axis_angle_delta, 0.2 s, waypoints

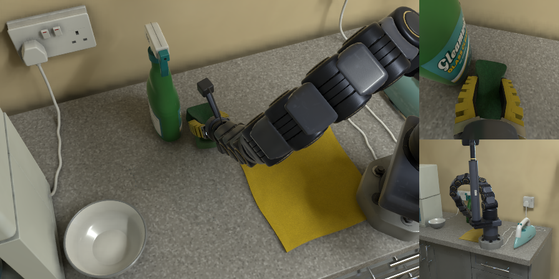R 411 14 34, 58 -50 -65, -65 -76 1, 36. Camera 165 513 801, 24 -50 -83, -90 -44 0

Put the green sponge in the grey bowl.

position: -0.2 0.2 -0.9; rotation: 0.37 0.17 0.91 0.2; gripper: 3.1
